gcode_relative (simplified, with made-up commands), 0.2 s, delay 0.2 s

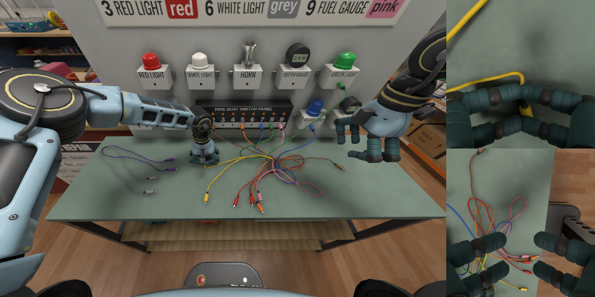R 375 -319 219, -1 0 -100, -100 -4 1, 25, tips 19 -21 109, 19 21 109, -19 21 109, -19 -20 109. L 506 73 0, 0 0 -100, -7 100 0, 0, tips 19 5 108, 19 -6 108, -19 -5 105, -19 6 105. Base. Head 0 48. Camera 132 -2 503, 67 0 -74, 0 -100 0

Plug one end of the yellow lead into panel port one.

T1 G91 G1 X0.0 Y0.0 Z0.0 A0.0 B0.0 C0.0 S25.6
T2 G91 G1 X0.1 Y0.0 Z-0.4 A0.0 B0.0 C0.0 S7.5
T2 M100 (thumb) 0.0 21.0 8.0
T2 M100 (index) 0.0 -25.0 12.0
T2 M100 (middle) 0.0 -20.0 9.0
T2 M100 (ring) 0.0 19.0 9.0
